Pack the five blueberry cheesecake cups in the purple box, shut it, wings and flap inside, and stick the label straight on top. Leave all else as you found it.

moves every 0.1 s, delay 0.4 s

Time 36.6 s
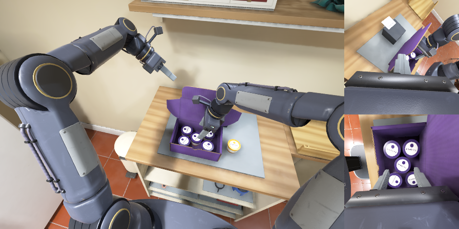C548 R529636344473596506525501597062e571542277 L503591376571571493528464411000e439543305

R552491484494522508500 L519500485
R549492494494522507500 L511499491
R545494510494522507500
R540496524494521508500
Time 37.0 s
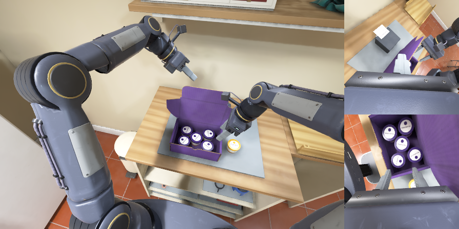C548 R549629335465593508549511586054e579538262 L521589372570571494528465411000e444542305

R533497537495521508500 L499500499
R525498543495521507500
R516498542495520506500
R507499534496517505500
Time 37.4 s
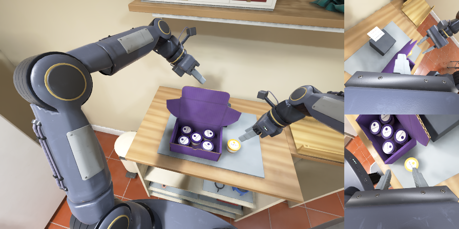C548 R569626333458590513571524566054e583539256 L527589368570571494528465411000e446541304

R498499522498511504500
R494499513499507502500
R495499505500504501500
hold
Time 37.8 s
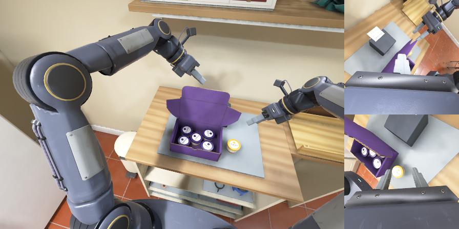C548 R581626349453586519584537540054e587545269 L527589367571571494528465411000e445541304

hold
R499499499500500500500
hold
hold
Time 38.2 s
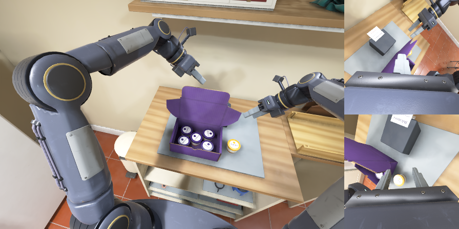C548 R580625356452585522586541528054e587547273 L527589367571571494528465411000e445541304

hold
L498499499
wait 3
L499502497
L498505494
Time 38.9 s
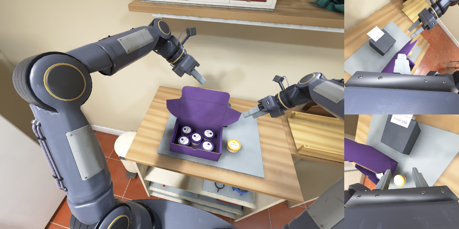C548 R580625356452585522587542528054e587547273 L527589367571571494528465411000e445541304

L497507489501500500500
L497507484503502500500
L496505480505504500500
L495504477507507500500
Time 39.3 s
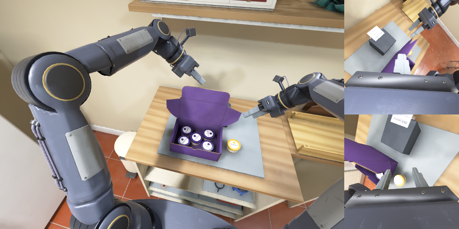C548 R580625356452585522587542528054e587547273 L527590367570571494528465411000e445541304

L495505477509510500500
L496507478511512500500
L496509481513513500500
L497511483514514500500
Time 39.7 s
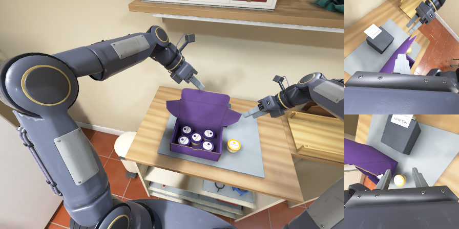C548 R580625356452585522587542528054e587547273 L525592361571571495524469408000e442539299

L498514486514515500500
L498517488513515500500
L498521490513514500500
L499523492513512500500
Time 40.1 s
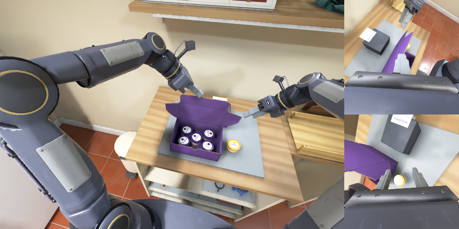C548 R580625356452585523587542528054e587547273 L523593353571570495508485401000e438537294

L499522493510510500500
L499523494508508500500
L501525497505505501500
L502525500503503501500
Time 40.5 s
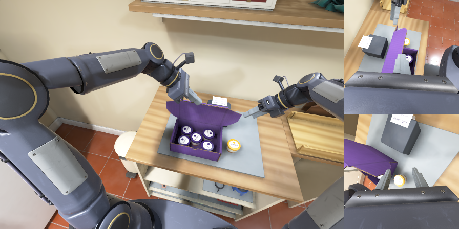C548 R580626356452585522587542528054e587547273 L522598348571570495488504401000e435537291

L504523503
L504521506
L504516506e508504512
L503511504
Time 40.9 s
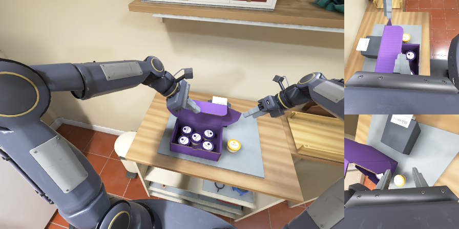C548 R580625356452585523587541528054e587547273 L522608346570571495478514403000e434537292

L502502500
L500495497
L499486494
L498479493
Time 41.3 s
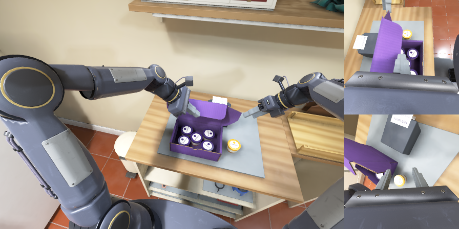C548 R580625356452585522587542528054e587547273 L523615349570571495478515404000e437539297

L494474496
L488474501500500500540
L476478509500500500540
L466485515500500500540
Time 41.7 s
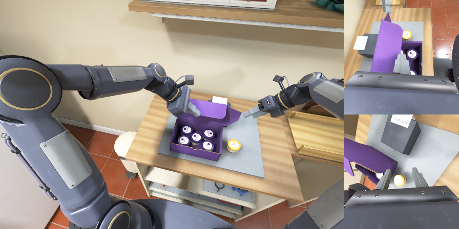C548 R580625356452585522587542528054e587547273 L523612347570571495478515404000e436538296

L455492520498498500540
L448497522496496501540
L443499525493491502540
L444500524490486504531
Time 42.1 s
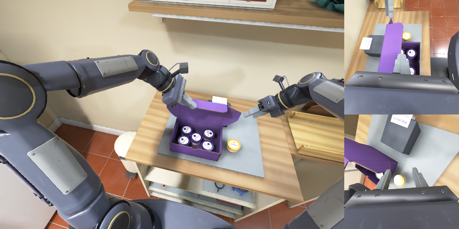C548 R580625356452585523587542528054e587547273 L516602349570571495478515404000e434537291

L446501524486481506500
L447503524482477507500
L458509523481476507500
L471517523481475507500
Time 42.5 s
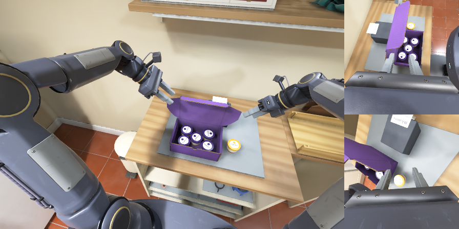C548 R580625356452585522587542528054e587547273 L495601359569572496486507401043e430538290

L491528522481475507500
L507537521481475507500
L518539518483478507500
L520537516485480506500
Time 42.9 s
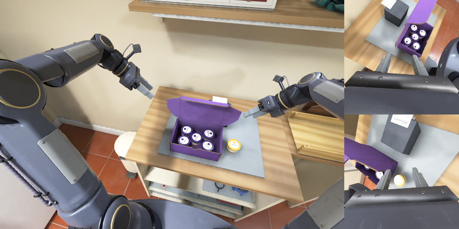C548 R580625356452585523587541528054e587547273 L476604370563578498519483403053e430539294

L516528511489485504500
L511519507493490503500e514506515
L506508502497495502500e510503507
Le504501503
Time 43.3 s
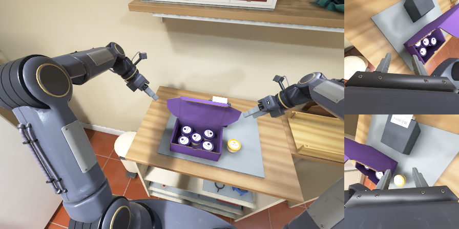C548 R580625356452585523587541528054e587547273 L479618378555583497551463422053e434543305

hold
hold
R497500500 L502500498500500499500
R494500499 L505500497
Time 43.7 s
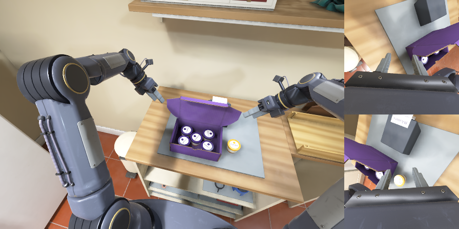C548 R580625356452585522587542528054e587546273 L483625381552585496562459433053e440546311

R491500497 L507500494
R491500493499501501500 L506499490499499500500
R492500488498503501500 L502499486498497500500
R493500484498503501500 L499500483498496500500
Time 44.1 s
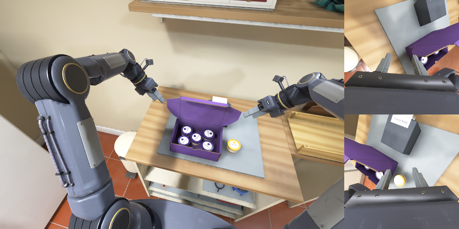C548 R579625356452585523587542528054e587547273 L483626381553585496562458433053e440546311

R491501482 L500500480
R488501483500499500500 L502500480500501500500
R485500487503494499500 L506500482503507499500
R483500491507488499500 L511500484507513497500
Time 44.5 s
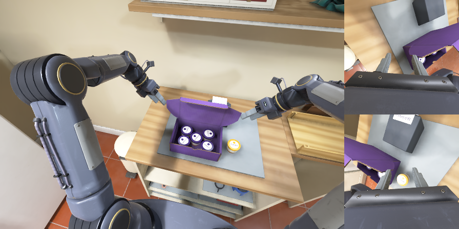C548 R576626353452585522587543525053e586545271 L485626377553585496564457436052e440545309

R480501497513480499500 L516500488512520495500
R481502502517474498500 L518501492516526494500
R482500505520471497500 L519500496519529493500
R482498506521470497500e503504506 L519498498520530492500
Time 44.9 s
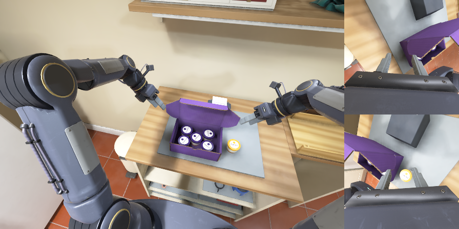C548 R572626347452585522586541530053e585542266 L485626370553585496560458432052e438542304

R482497506521470497500 L519497498520530492500
R483497506521471497500 L518497497520529493500
R483496505521472498500 L517497495520529492500
R483496502522472498500 L517496493521528492500
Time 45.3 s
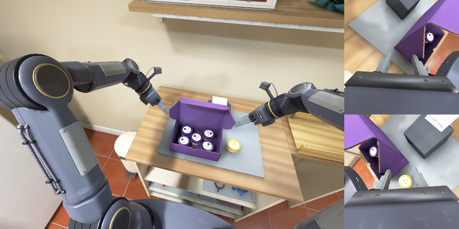C548 R565626348446581524569526568053e587543265 L492626367559581494527473408052e436543304

R482496501522472498500 L516496493521528492500
R482496501523472497500 L516496492521528492500
R483497501522473497500 L515496493521527492500
R485497499520476497500 L513497492519524493500
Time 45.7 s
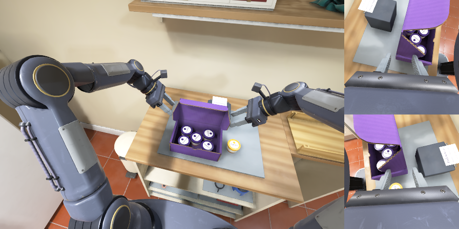C548 R558625351439576523535500594054e589545267 L499625366565576490484500401053e434545307

R488499493514484498500 L508500488514516495500e499500500
R491502487508492499500 L502503484507508497500e499497495
R493506482504497500500 L498505480
R494508480 L496507480
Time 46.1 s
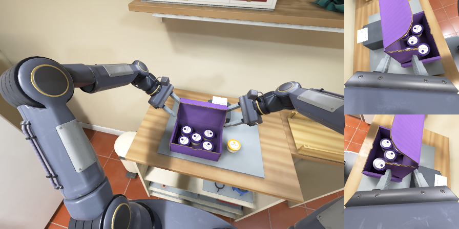C548 R551624351434572520496469595054e592547268 L505623363568572486450531419053e432547309

R495509481 L495509481500500500500
R496511482499500500500 L495511482
R496512484 L496512484
R497512485 L496512485
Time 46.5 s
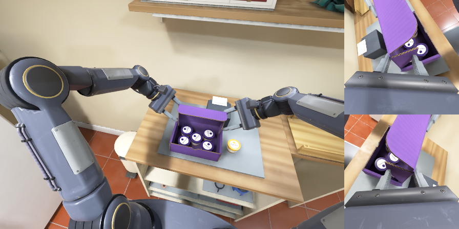C548 R548625346432571521484459590054e593547266 L506625357569571485443541429053e431546307

R499512486 L495512487
R501511487 L493511489
R502508490 L493509492
R502506492 L495506494
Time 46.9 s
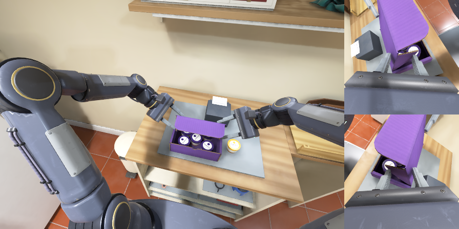C548 R546629340432571520485459590054e593546262 L504629351569570485443541429053e429545304

L497503497
hold
hold
R499500499
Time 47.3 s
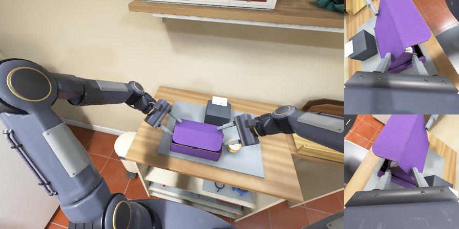C548 R546634335432571520484459590054e594546261 L502634347569570485443541429053e427545303

L500499499
R500500499500498498500 L497496499
R500499499501496495500 L493492499500499501460
R500499500502494490500 L486485495501497503460
R501499500502492486500 L482480488501494506460
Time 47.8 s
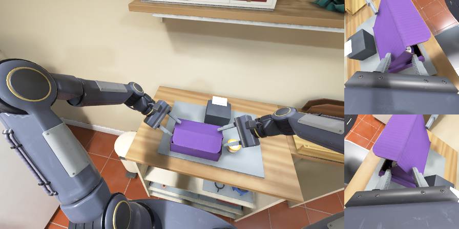C548 R547634335432571520484459590054e594546260 L501634347569570485443541429053e427545303

R502498499502490483500 L484476476503489511500
R503498500502489482500 L491476465503485515460
R503498500502489483500 L504481459503483517465
R503498500502490485500 L514487459503483517500
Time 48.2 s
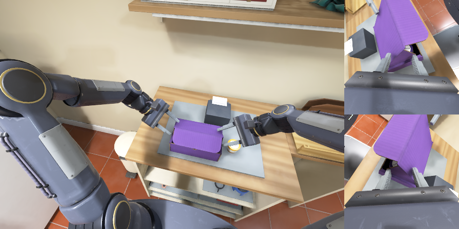C548 R547634335437575518477460589054e592545260 L498631346568572486443540428053e426543299

R502499500501492488500 L521495466503484516500
R502499499501494491500 L525502474503484515500
R501500499501496494500 L529507480502484514500
R501500499 L535512486502484515500
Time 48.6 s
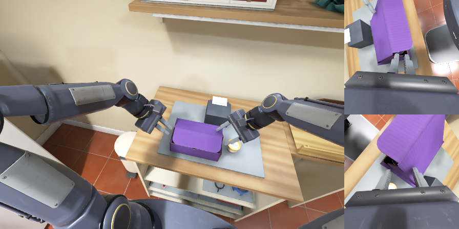C548 R548633336454588512455465582054e587542262 L495622334554584501451533419006e426535275

R500500499500499499500 L538517492503484515500e544499551
L534521498503487512500
L523520503503491507500
L512517508501495503500
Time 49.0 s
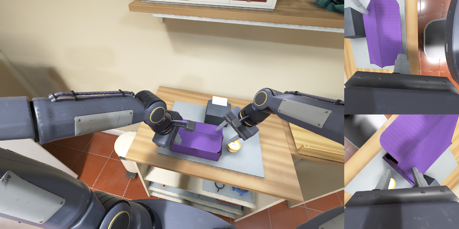C548 R549633336466594510443471577054e585541263 L505622322532593515463527411000e427535274

L506513511
L503510514
L503508515
R500500498 L503505514
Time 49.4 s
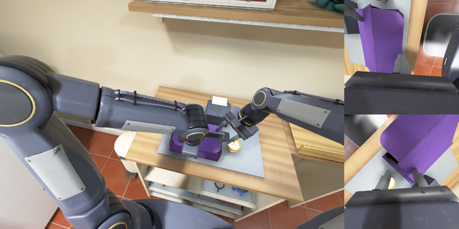C548 R549633336467594510442471577054e584541262 L518630321512596523475526407000e444535291

R500501498 L502504512501500500500
R499503496 L501504508
R499506495 L501506505
R498509493 L500508501
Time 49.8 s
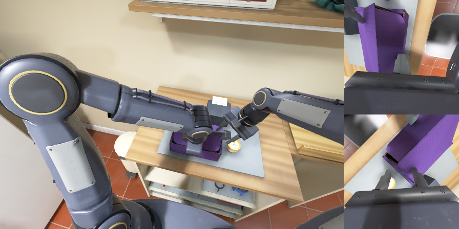C548 R549633336467594510443471577054e584541262 L520635326511597523476525406000e449537297

R498510493 L499507498
R498511493 L499507497
R499510494 L499505497
R499509495 L499503497
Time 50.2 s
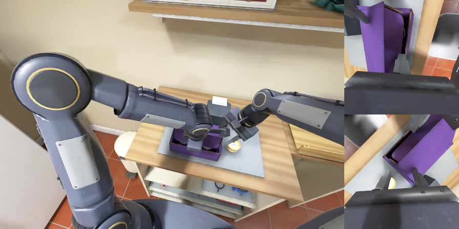C548 R549634335467594511443471577054e584541262 L521638330511597523476525406000e451538299

R499508496 L499500496
R499508496 L498497493
R499508496 L497494491
R499509496 L497488491
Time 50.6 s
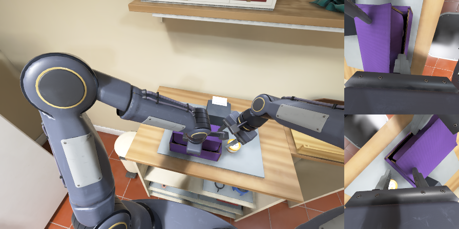C548 R548637334466594511443471577054e585541262 L521641329511597523476525406000e453538300

R499510497 L497482491
R499510497 L495476497
R500511497 L494474504
R500510498 L492474509
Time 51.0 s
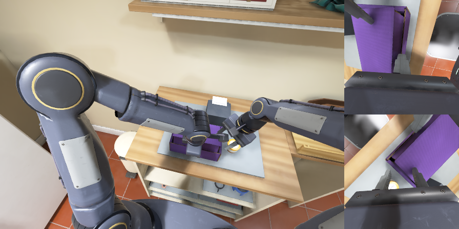C548 R548640333466594510443471577054e585541263 L520641327511597524476526406000e452538299

R500509498 L491476511
R500506499 L493482509
R500504499 L496489506
L498495502
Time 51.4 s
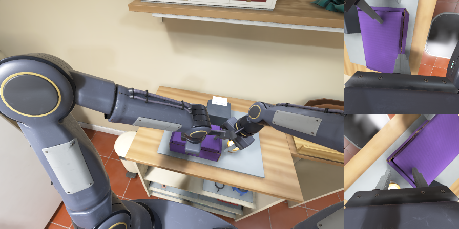C548 R548643332467594510442471577054e585542265 L519632326511596524476526406000e447536294

hold
hold
hold
R500497499 L498501505498496498540
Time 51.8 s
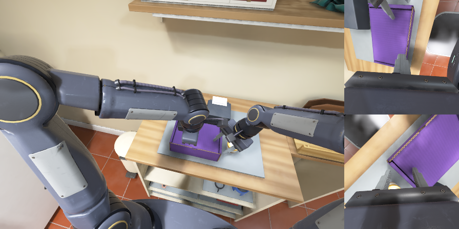C548 R548646332467594510442471576054e586543266 L516625330511597524476526406000e442536292

R500492498 L495502513496491496540
R501483498499502499500 L491503526492484493540
R504474496499504500500 L487504536489478490540
R511468490499510501500 L484505546487472487536
R519464484498515502500 L482506552486468485500
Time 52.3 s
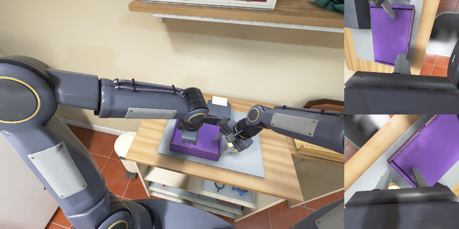C548 R548646332467594510442471577054e586543266 L516624331512597523478525406000e442536292

R526463478497521502500 L481506557485466484500
R529465476496524502500 L481506559485465483500
R526472477496521502500 L482506559485465483500
R520480482497516502500 L481505558485465483500
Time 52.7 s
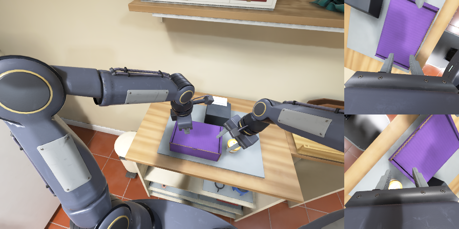C548 R550636330467594511448472581054e585540258 L511626345519597513510511401046e440538297

R512489490498510501500 L482505558484467483500
R506495495 L482505558482468483500
R502498498499501500500 L482505558480469483500
L482505557480469483500
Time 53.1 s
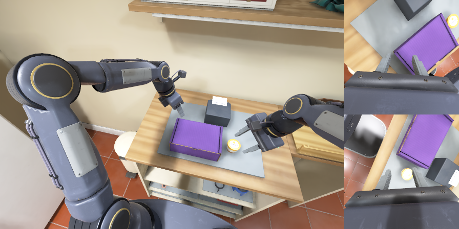C548 R561622321469593517476475594054e581536239 L504629369537593505555483419053e438545309

L483504552481473485500
L486503544483478487500
L490501532488484491500
L494500521492489494500
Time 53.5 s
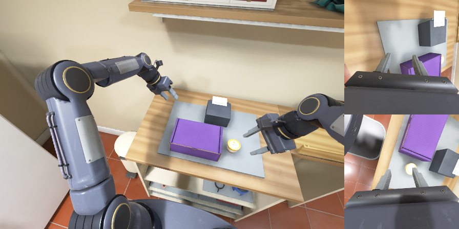C548 R565619318469593518485477596054e580535234 L497631394556583504577450460053e436557323

L497499510496494497500
hold
L500499499
hold
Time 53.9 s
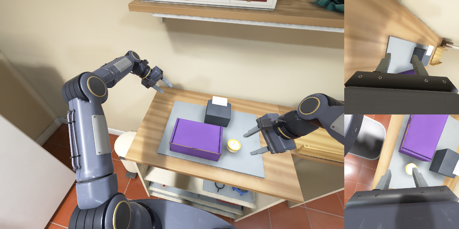C548 R565619318469594518485477596054e580535234 L491633412569572505573431500053e436573334

hold
hold
hold
L501499499
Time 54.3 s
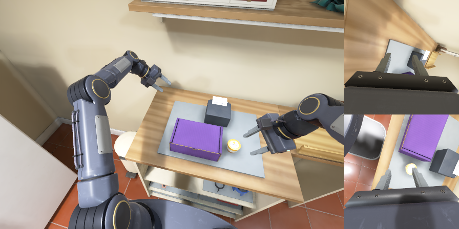C548 R565619318469594518485477596054e580535234 L490633415570571506570429507053e436575336

hold
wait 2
B500500496
B500500484
B500500467
